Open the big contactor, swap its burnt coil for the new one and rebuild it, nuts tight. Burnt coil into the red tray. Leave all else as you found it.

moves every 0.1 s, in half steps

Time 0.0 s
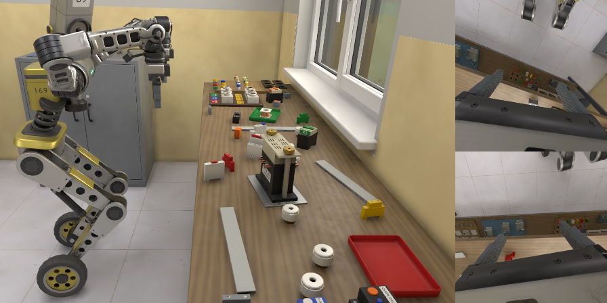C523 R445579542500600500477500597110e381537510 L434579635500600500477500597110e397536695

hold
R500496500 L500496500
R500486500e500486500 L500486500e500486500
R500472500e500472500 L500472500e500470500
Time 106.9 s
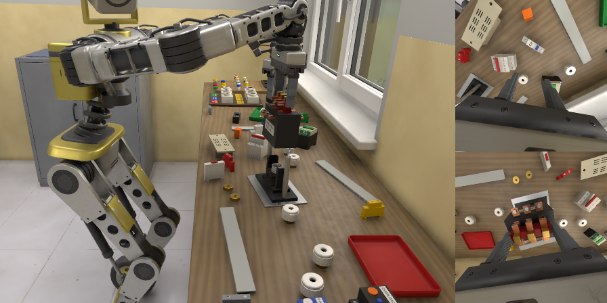C523 R538557481500600500477500597080e479523443 L544577565500600500572500570050e492526614

R500462500 L501516497499480498500e502502499
R500484500
hold
hold
B500500498
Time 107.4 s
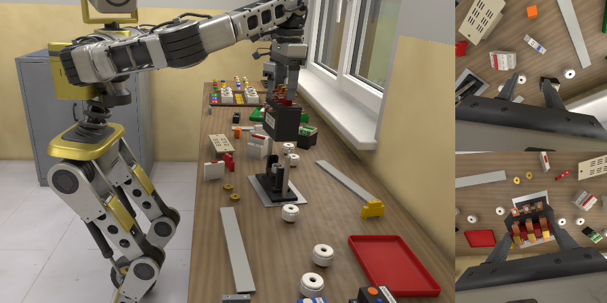C523 R538554481500600500477500597080e479520444 L545579564500600500568500574050e492527614

B500500489
B500500472
R499496496 L499498496 B500500458
R496496495 B500500454
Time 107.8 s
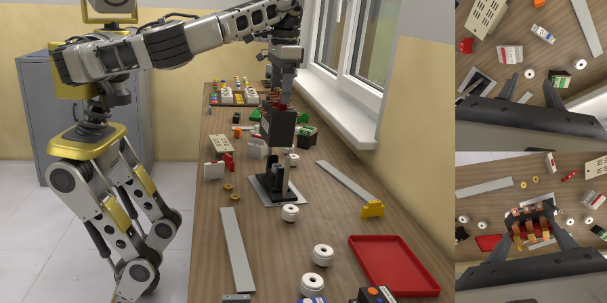C523 R533555469500600500486500599080e473520439 L547579552500600500574500567050e498527608

B500500464
R499496503 B500500482
R502496506 L499500504 B500500495
B500500499
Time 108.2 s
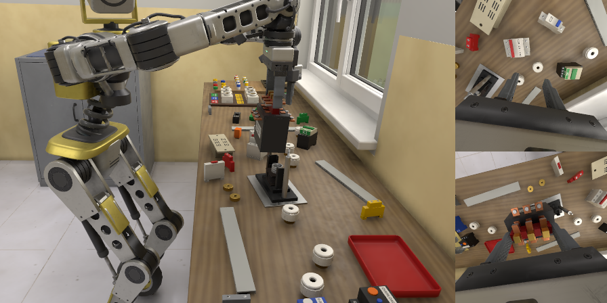C523 R529555463500600500491500600080e466521435 L548579545500600500577500564050e503527601

L501500502 B500500497
B500500495
B500500493
B500500491
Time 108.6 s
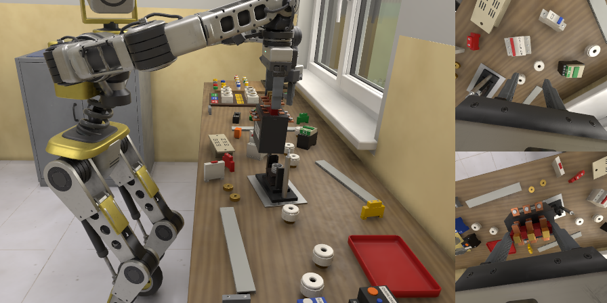C523 R528555461500600500493500600080e465521434 L548579543500600500578500562050e504527600

B500500489
B500500488
B500500487
B500500486
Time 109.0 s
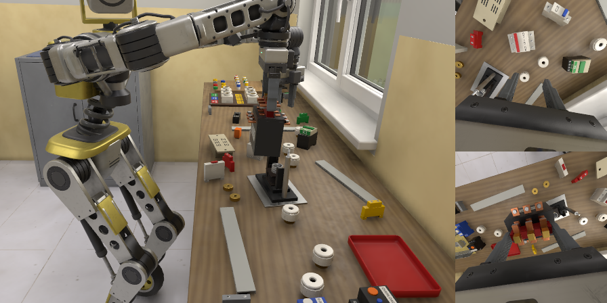C523 R526555456500600500497500600080e461521432 L548579537500600500581500559050e506527597

B500500485
B500500484
B500500483
B500500482
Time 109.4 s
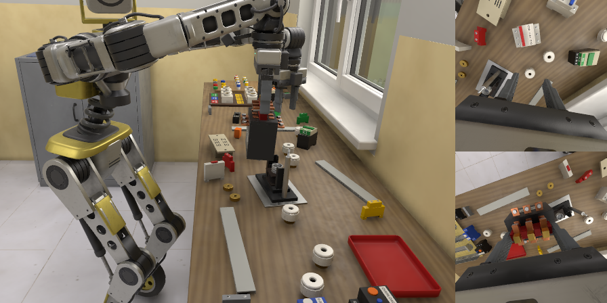C523 R522555451500600500501500600080e457521430 L548579530500600500583500555050e509527592

B500500482
B500500482
B500500482
B500500482
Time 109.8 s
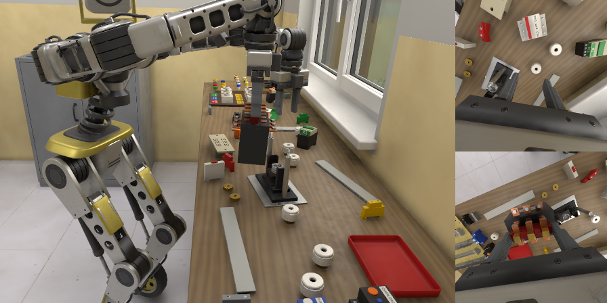C523 R517555445500600500507500600080e451521427 L548579523500600500586500551050e512527587

B500500483
B500500483
B500500484
B500500485
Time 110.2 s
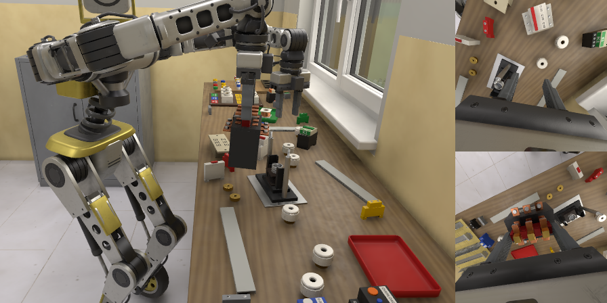C523 R513555439500600500512500599080e446521425 L547579516500600500589500546050e515527581

B500500486
B500500486
B500500487
B500500489
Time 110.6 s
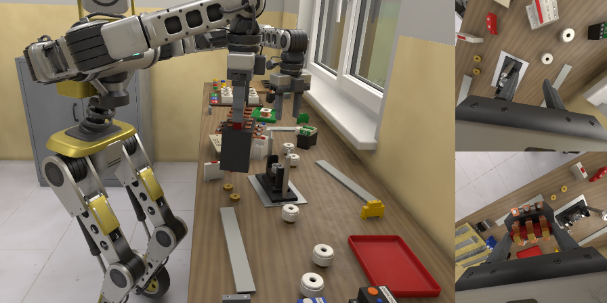C523 R509555435500600500516500599080e441521424 L546579510500600500590500543050e517527577

B500500491
B500500493
B500500494
B500500495
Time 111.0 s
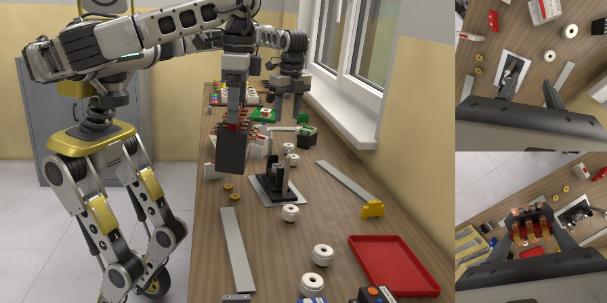C523 R507555433500600500518500598080e439521423 L546579507500600500591500541050e518527574

hold
hold
hold
B500500499
B500500498
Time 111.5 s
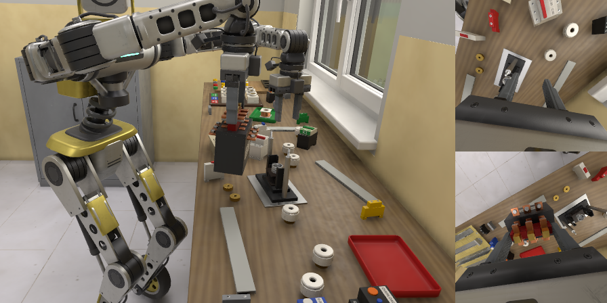C523 R507555433500600500518500598080e438521423 L546579507500600500591500541050e518527574

B500500497
B500500497
B500500497
B500500496
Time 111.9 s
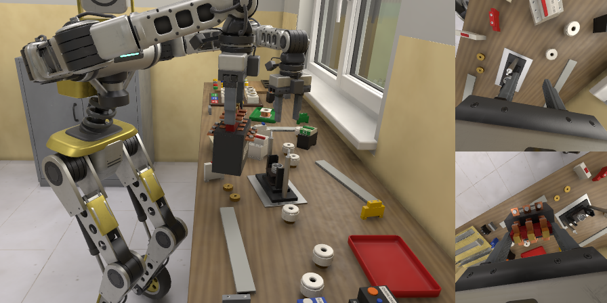C523 R506555432500600500519500598080e437521422 L546579506500600500592500540050e518527573

B500500495
B500500495
B500500495
B500500494
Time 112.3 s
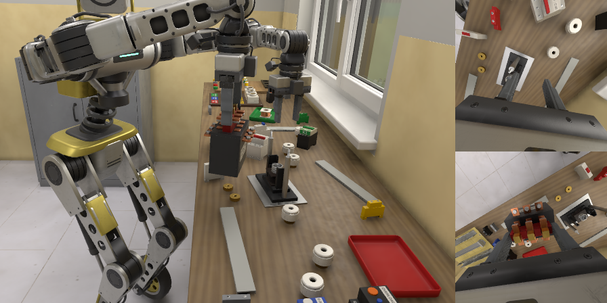C523 R504555430500600500520500598080e436521422 L545579504500600500592500539050e519527571

B500500493
B500500493
B500500493
B500500492
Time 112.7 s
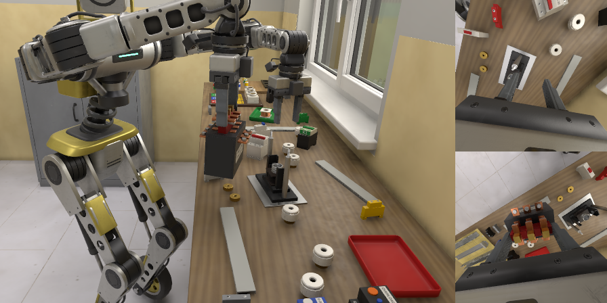C523 R502555428500600500522500597080e433521421 L545579501500600500593500537050e520527569

B500500492
B500500492
B500500492
B500500491
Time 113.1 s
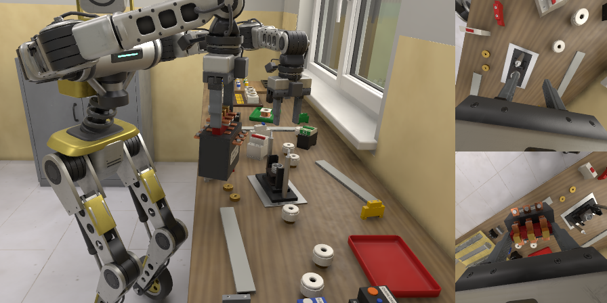C523 R499555426500600500525500597080e431521421 L544579498500600500594500534050e520527566

B500500491
B500500491
B500500491
B500500491
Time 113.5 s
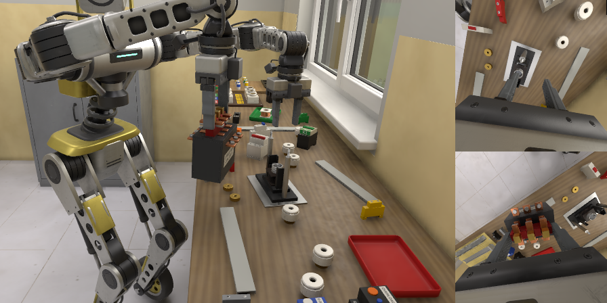C523 R497555424500600500527500596080e428521420 L543579494500600500595500532050e521527563

B500500491
B500500491
B500500491
B500500491
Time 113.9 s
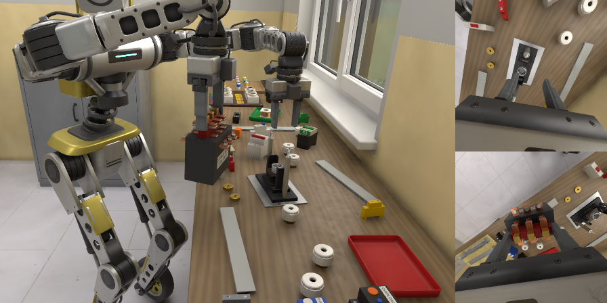C523 R494555421500600500530500595080e425521420 L542579490500600500596500529050e522527560

B500500491
B500500491
B500500492
B500500492
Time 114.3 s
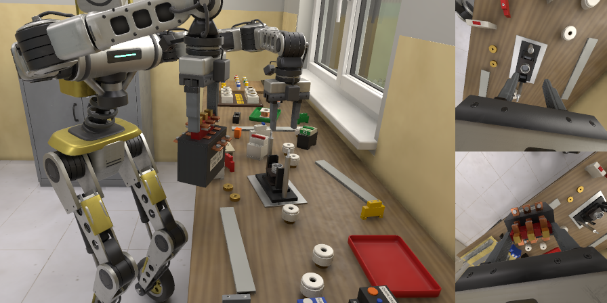C523 R491555419500600500532500595080e422521419 L541579487500600500596500527050e523527557

B500500492
B500500493
B500500494
B500500494
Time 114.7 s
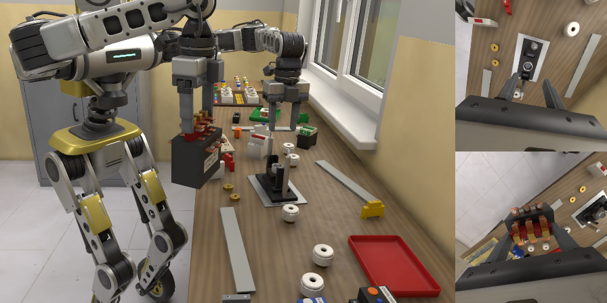C523 R488555417500600500534500594080e419521419 L540579484500600500597500525050e523527554

B500500494
B500500494
B500500495
B500500496
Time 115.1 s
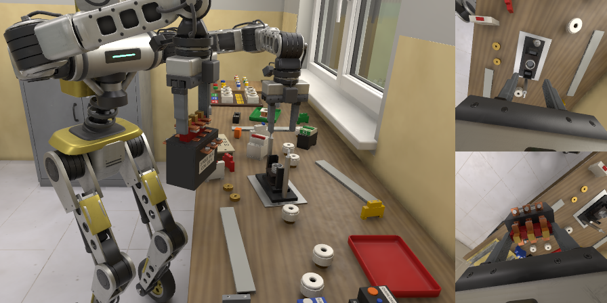C523 R486555416500600500536500593080e417521419 L539579482500600500597500523050e523527552

B500500497
B500500497
B500500497
hold
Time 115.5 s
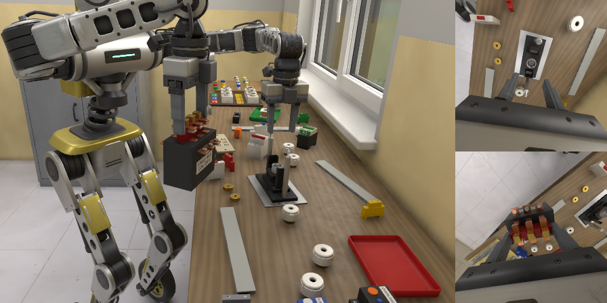C523 R485555415500600500537500593080e416521419 L538579480500600500598500522050e524527551

hold
hold
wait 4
L499522503
L499546504
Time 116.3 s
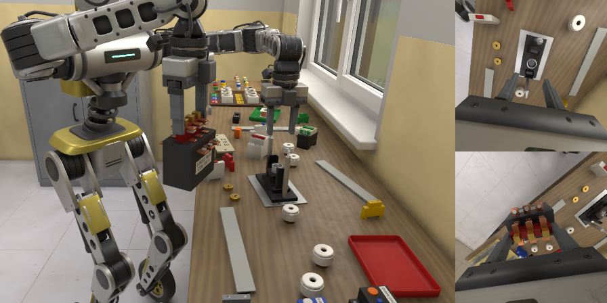C523 R485555415500600500537500593080e416521419 L538582481500600500598500522050e524527551

L500560506
L501558504
L501558504
L499558504
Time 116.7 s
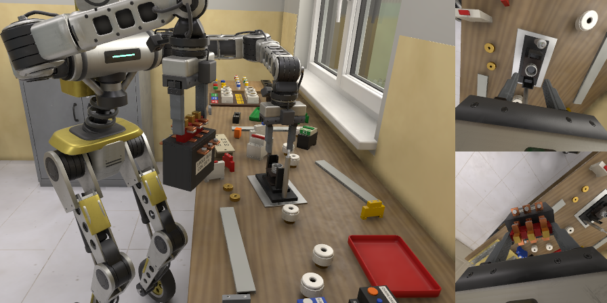C523 R485555415500600500537500593080e416521419 L538594481500600500598500522050e525533552

L499558503
L500558500e501522496
L500550500e499514496
L500540500
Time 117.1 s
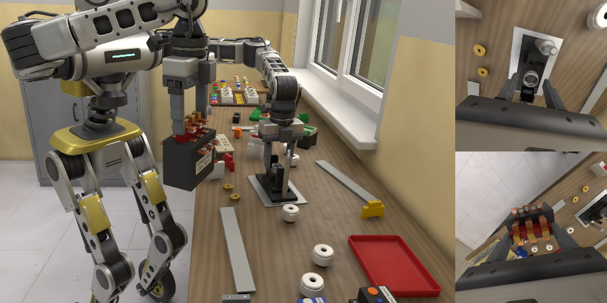C523 R485555415500600500537500593080e416521419 L538606481500600500598500522050e525538551

L498522501
hold
L500498500
L500498500500500500476
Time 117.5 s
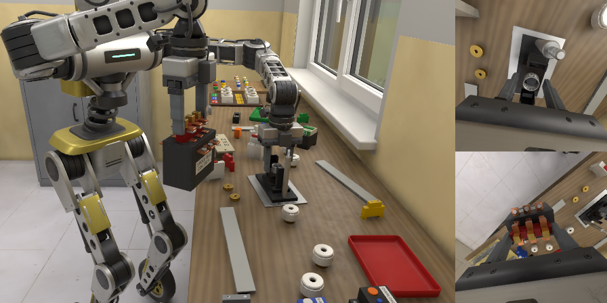C523 R485555415500600500537500593080e416521419 L538608481500600500598500522047e525540551

hold
hold
hold
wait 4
L500474500
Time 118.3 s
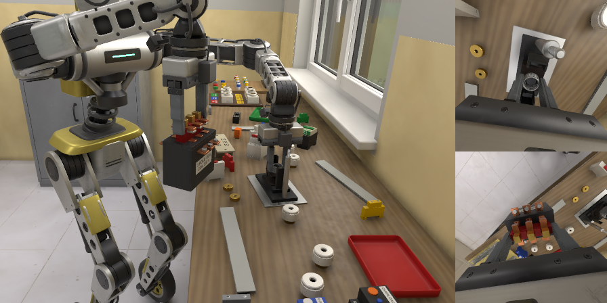C523 R485555415500600500537500593080e416521419 L538608481500600500598500522030e525540551

L501446502
L503432503
L510440505
L528464514
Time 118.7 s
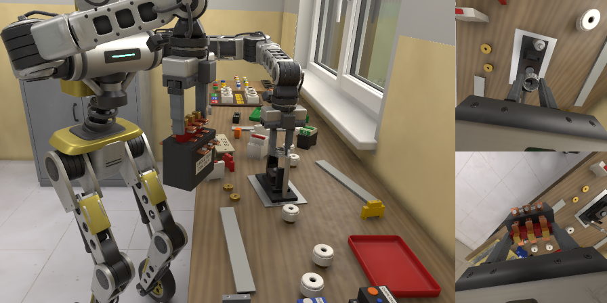C523 R485555415500600500537500593080e416521419 L540595482500600500598500522030e525535552

L546488526
L566506536
L582516541
L585530545e502510506
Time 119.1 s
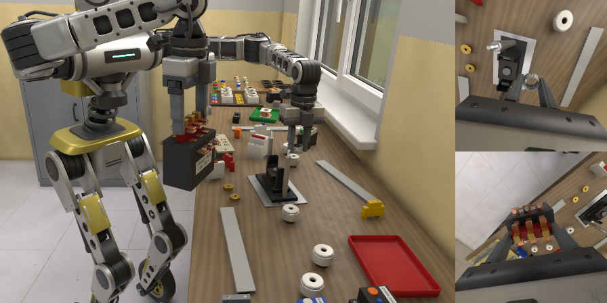C523 R485555415500600500537500593080e416521419 L555596490500600500598500522030e525536555

L576548541
L558568530
L538586520
L519586509
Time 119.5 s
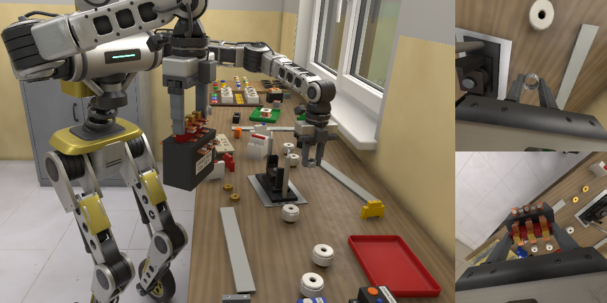C523 R485555415500600500537500593080e416521419 L565612496500600500598500522030e525542554

L508576504
L500554500
L498534501500500500518
L500514500
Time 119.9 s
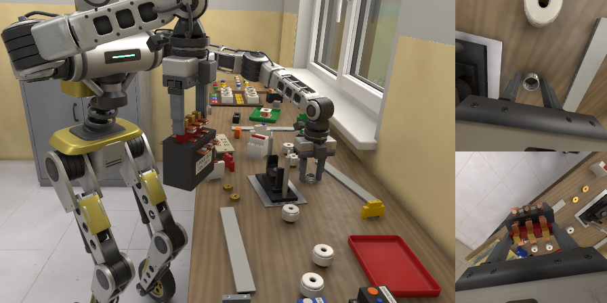C523 R485555415500600500537500593080e416521419 L566622496500600500598500522049e524549552

hold
hold
hold
hold
L500468500
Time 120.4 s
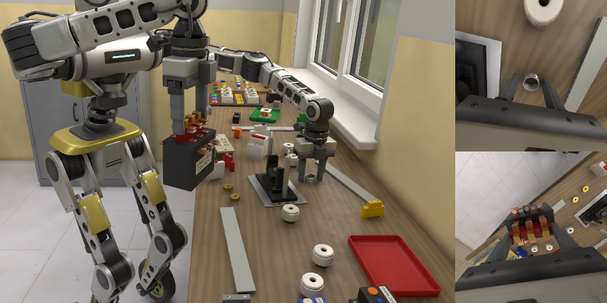C523 R485555415500600500537500593080e416521419 L566622496500600500598500522048e524549551

L498436501500500500505e507462515
L493412498e507450521
L483404493500500500506e507450515
L467408483e504456513
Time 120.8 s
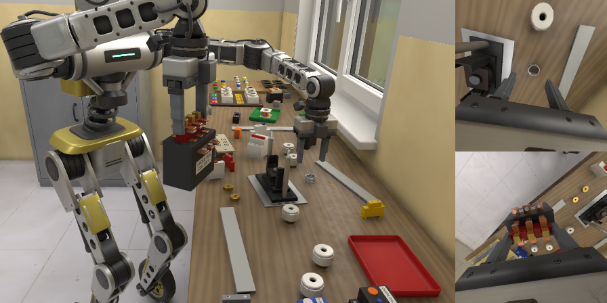C523 R485555415500600500537500593080e416520419 L564603494500600500598500522060e525540555

L450418474500498500505e500456508
L430440465e500470500
L418462459e497480497
L415488457e497490484
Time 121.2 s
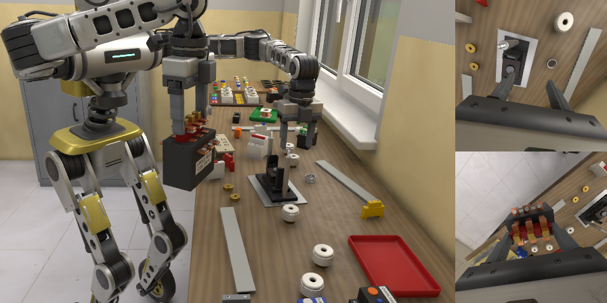C523 R485555415500600500537500593080e416521419 L549592487501600500597499523065e525533555

L422508459
L445528471
L468540485
L488530495
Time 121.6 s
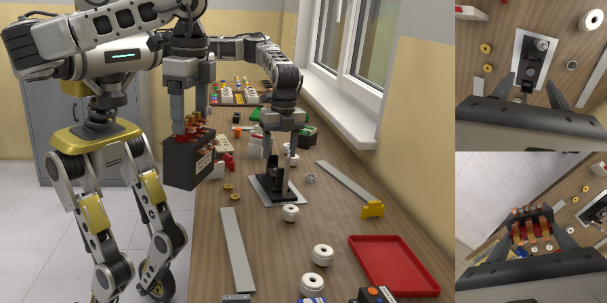C523 R485555415500600500537500593080e416521419 L538598481500600500597500523065e525535552

L497510499
hold
hold
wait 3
L499526503
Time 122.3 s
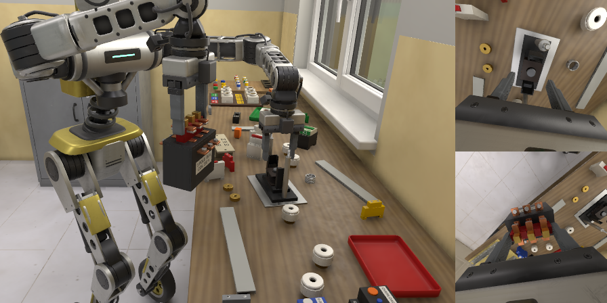C523 R485555415500600500537500593080e416521419 L538599481500600500597500523065e525536552

L499552503
L499562503
L500552500
L500530500
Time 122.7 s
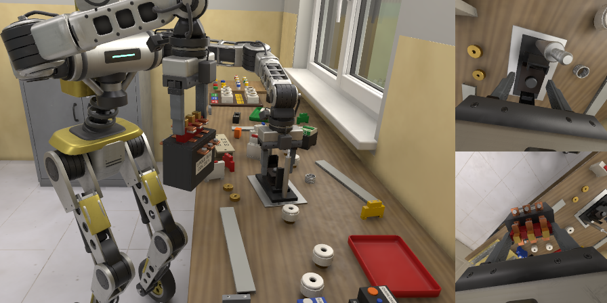C523 R485555415500600500537500593080e416521419 L538611482500600500597500523065e524541551

L500510500
hold
L498500501500502500477
hold
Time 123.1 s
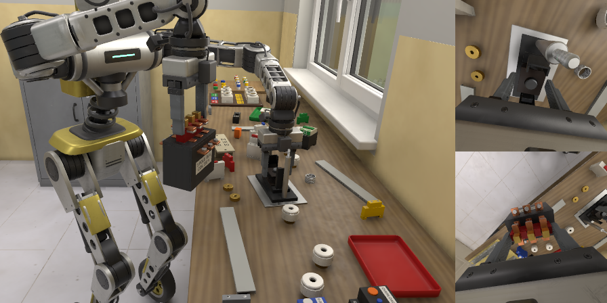C523 R485555415500600500537500593080e416521419 L538611482500600500598500522047e524542551

hold
hold
hold
L500498500500500500494
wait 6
L498464501e502476506
L498428501e502462508
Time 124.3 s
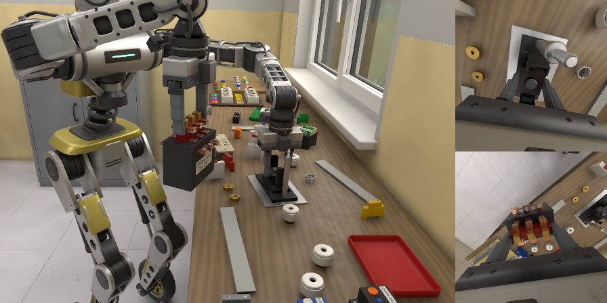C523 R485555415500600500537500593080e416521419 L538609482500600500598500522047e524541551

L500398500e501450510
L501390502
L500386506
L500390519
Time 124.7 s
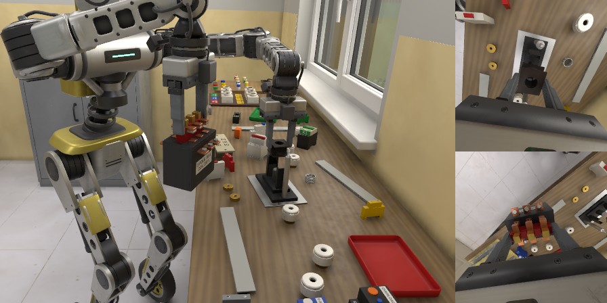C523 R485555415500600500537500593080e416520419 L538587482500600500598500522047e525530553

L503402543
L504418568e501464565
L503442589e501476585
L503464604e499488597
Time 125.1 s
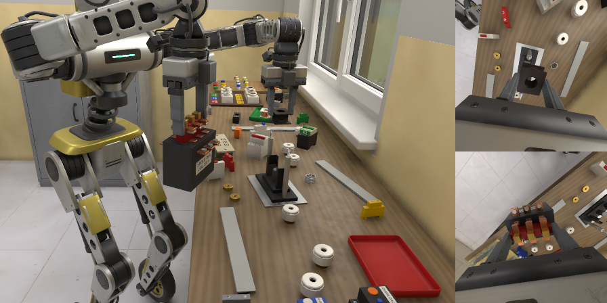C523 R485555415500600500537500593080e416521419 L539570495500600500598500522047e525523565

L505482610
L503494612
L503496612
L504496614
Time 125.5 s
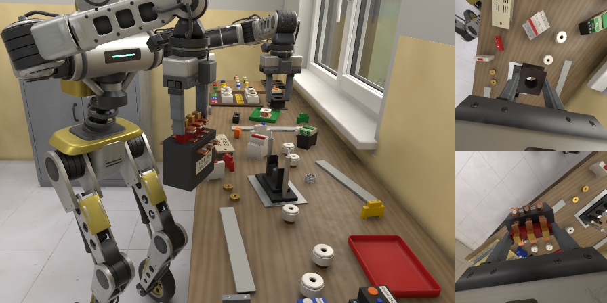C523 R485555415500600500537500593080e416521419 L540567518500600500598500522047e522525588

L506496613
L506496613
L505496611
L503496612
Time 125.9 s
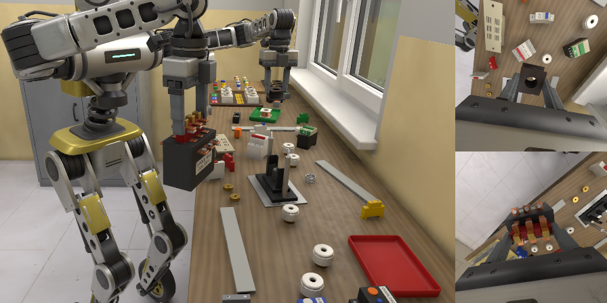C523 R485555415500600500537500593080e416521419 L541567542500600500598500522047e514530607

L503496612
L504494614
L506494613
L505494611
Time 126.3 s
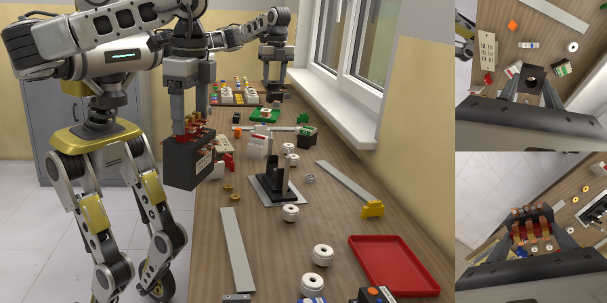C523 R485555415500600500537500593080e416521419 L542566566500600500598500522047e503536622

L505496611
L503496612
L503496612
L505496611e449504533
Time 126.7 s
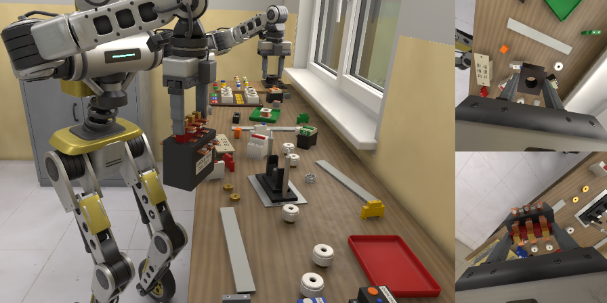C523 R485555415500600500537500593080e416521419 L543565590500600500598500522047e491541631

L505496611e452498528
L503500612e453492525
L504510606e457484522
Re498496501 L504522595e455470518
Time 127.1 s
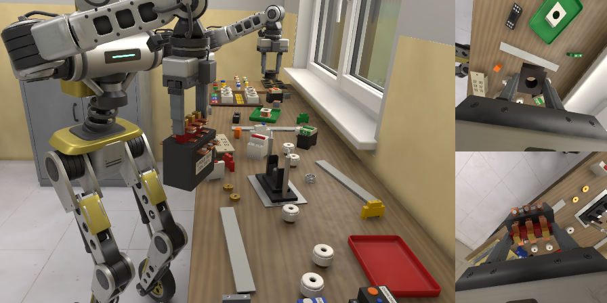C523 R485554415500600500537500593080e416521419 L543566614500600500598500522047e481539636

L504536566e462466514
L502542539e469470510
L501530516e487484504
Le496496501
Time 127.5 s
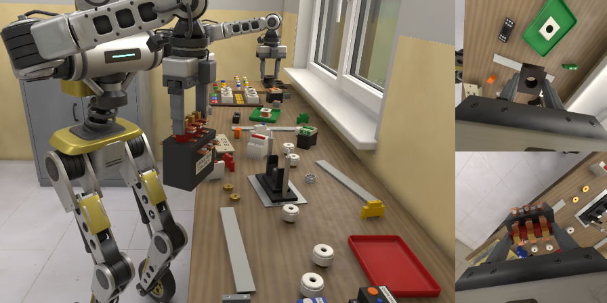C523 R485555415500600500537500593080e416520419 L544573624500600500598500522047e475533638

hold
hold
hold
B500500499
B500500490
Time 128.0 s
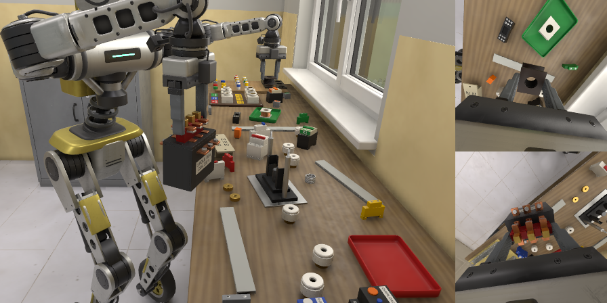C523 R485555415500600500537500593080e416520419 L544574624500600500598500522047e475533638

B500500475
R497496499 L499498498 B500500457
L499498496 B500500443
R497496499 B500500435
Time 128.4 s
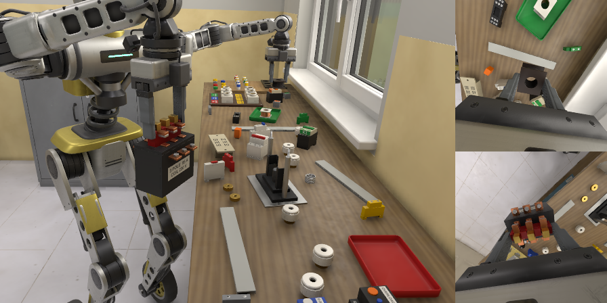C523 R471555407500600500547500588080e403520418 L554574607500600500599500511047e486534630

R497496499 L499498498 B500500433
B500500437
B500500446
B500500460
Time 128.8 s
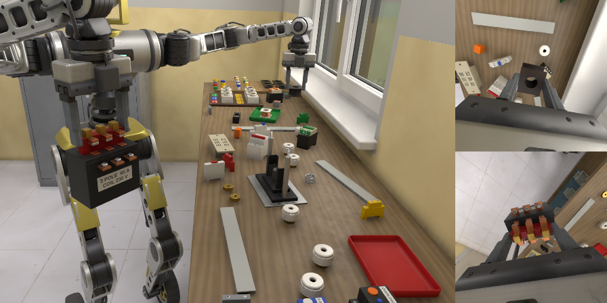C523 R447555397500600500563500578080e382520421 L565573578500600500600500492047e503533613

L501500504 B500500478
R503494503 B500500490
L500500506 B500500485
L499498503 B500500468
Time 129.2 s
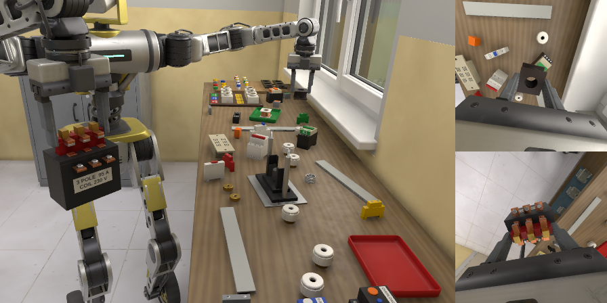C523 R440554395500600500567500575080e376520422 L567574570500600500599500487047e507533608

L499496496 B500500450
R495498497 B500500439
L499498498 B500500433
B500500434
